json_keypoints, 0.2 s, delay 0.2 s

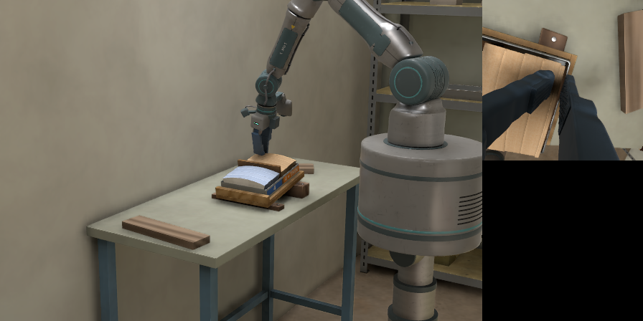R 612 55 130, 23 -11 -97, 31 -93 18, 13. Camera -1168 1606 704, 75 -61 -25, -63 -77 1
{"arm": {"points": [584.7, 68.3, 245.7, 607.3, 70.3, 126.8, 617.6, 39.6, 132.8]}}

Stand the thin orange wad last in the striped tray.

{"arm": {"points": [582.6, 72.0, 267.7, 605.2, 74.0, 148.7, 615.6, 43.3, 154.7]}}
